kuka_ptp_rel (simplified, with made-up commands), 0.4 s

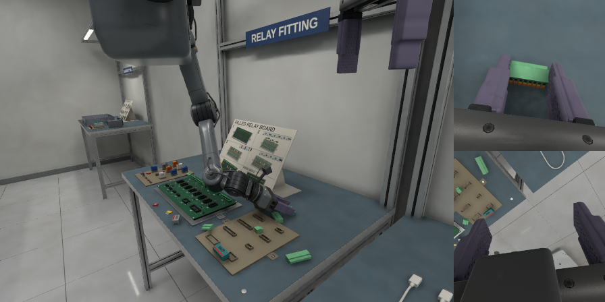R joints -9 131 7 137 -56 24 150, 329 -360 462, 0 0 -100, 0 -100 0, 94. L joints 15 13 -99 64 63 -35 -129, 385 48 13, 87 -3 -50, -4 -100 1, 42. Torso joints 621. Base. Camera 94 -671 443, 11 95 -28, 99 -13 -4

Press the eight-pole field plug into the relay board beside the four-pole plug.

R: PTP_REL {A1 -0.12, A2 -0.01, A3 0.11, A4 0.08, A5 0.08, A6 -0.05, A7 0.16}
L: PTP_REL {A1 0.52, A2 4.77, A3 -0.23, A4 10.22, A5 1.61, A6 -3.22, A7 -4.16}
L: GRIP(32.1)
